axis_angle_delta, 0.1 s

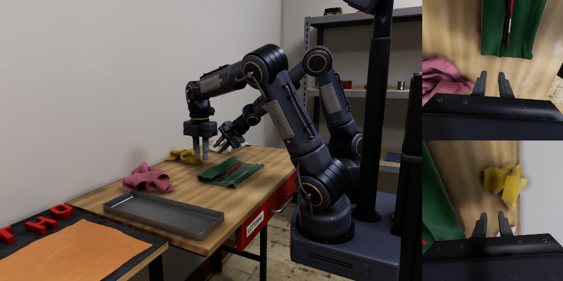R 570 -113 865, 71 -2 -70, 70 -7 71, 22. L 483 145 911, 0 0 -100, -100 -2 0, 23. Base. Camera -106 1013 1219, 52 -82 -24, -85 -53 -3

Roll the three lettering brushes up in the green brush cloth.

right position: 0.4 0.7 -0.8; rotation: 0.27 0.95 -0.17 7.1
left position: 0.0 0.0 0.0; rotation: 1.00 0.01 0.10 0.1
base: 0.0 0.0 0.0
